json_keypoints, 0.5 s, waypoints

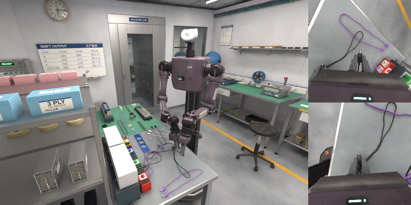R 409 84 60, 7 24 -97, 98 -19 2, 12. L 539 176 133, 28 -2 -96, 96 4 28, 12. Base. Camera 1270 470 790, -77 -53 -36, -56 83 -2
{"right": {"points": [400.7, 55.4, 176.1, 393.0, 87.0, 59.5, 424.2, 80.9, 60.1]}, "left": {"points": [505.0, 178.7, 248.1, 554.3, 176.8, 137.5, 523.8, 175.5, 128.5]}, "base": [0.0, 0.0, 0.000]}

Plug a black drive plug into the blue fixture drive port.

{"right": {"points": [350.9, 28.2, 238.6, 365.6, 58.1, 122.8, 383.2, 47.7, 124.2]}, "left": {"points": [446.7, 197.0, 264.5, 494.0, 192.9, 153.8, 475.9, 199.0, 147.7]}, "base": [0.1, -0.2, 0.000]}
